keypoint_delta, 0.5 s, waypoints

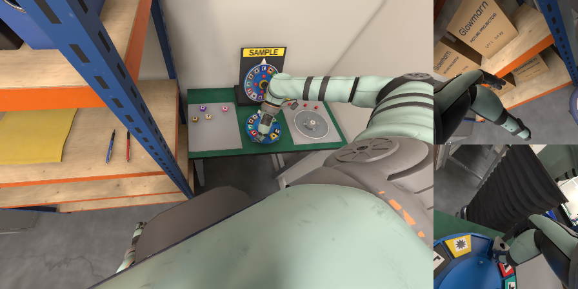R 198 555 315, 0 100 0, -41 0 -91, 10, tips 13 24 104, 13 56 105, 5 38 52. L -280 822 -46, 0 100 0, 42 0 -91, 81, tips 13 10 103, 18 -89 104, 3 -90 105. Base. Camera 903, 4 89 45, 100 -4 0

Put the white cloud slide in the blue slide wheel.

R500500500503500506497500494t500494500i499505500m500500501 L500500500t500500500i500500500m500500500 B500500500
